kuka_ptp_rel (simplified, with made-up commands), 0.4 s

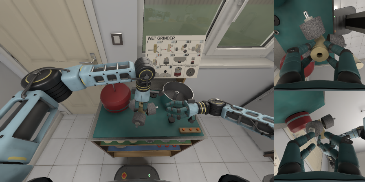R joints 48 82 -76 109 -12 55 4, 394 -176 1018, 7 98 -19, -90 14 42, 22, tips 19 -18 131, 19 20 131, -19 19 131, -19 -19 131. L joints 92 13 -87 97 -87 93 -107, 407 -31 1040, 0 0 -100, -98 19 0, 18, tips 19 18 130, 19 -17 130, -19 -16 130, -19 16 130. Torso joints 743. Base. Camera 135 -3 1443, 68 -1 -73, -1 -100 0

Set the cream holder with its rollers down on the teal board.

R: PTP_REL {A1 4.14, A2 7.22, A3 2.65, A4 9.39, A5 -30.93, A6 0.01, A7 36.43}
R: GRIP(19.4)
R: SET_thumb({thumb_x 0.0, thumb_y 0.3, thumb_z 0.1})
R: SET_index({index_x 0.0, index_y -1.2, index_z 0.0})
R: SET_middle({middle_x 0.0, middle_y -0.1, middle_z 0.0})
R: SET_ring({ring_x 0.0, ring_y 0.1, ring_z 0.0})
L: PTP_REL {A1 -5.65, A2 -6.07, A3 -5.05, A4 -8.07, A5 -5.81, A6 -6.20, A7 24.33}
L: GRIP(3.1)
L: SET_thumb({thumb_x 2.0, thumb_y -0.2, thumb_z 0.3})
L: SET_index({index_x -8.0, index_y -1.0, index_z 2.0})
L: SET_ring({ring_x -9.0, ring_y -1.0, ring_z 0.0})
